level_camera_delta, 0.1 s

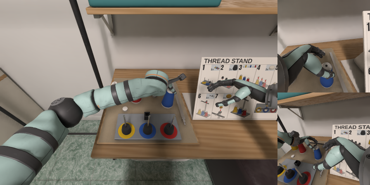R 256 268 251, -76 64 8, 11 0 99, 60, tips 13 3 105, 18 75 105, 3 76 105. L 156 354 390, 65 75 14, 21 0 -98, 61, tips 12 -3 104, 18 -76 106, 3 -77 105. Base. Head 0 31. Camera 1273, 0 71 70, 100 0 0

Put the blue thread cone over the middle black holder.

R500500500500500500501t500500499i500501501m500500500 L500507500500500500494t500495500i500503500m500505500 B500500500
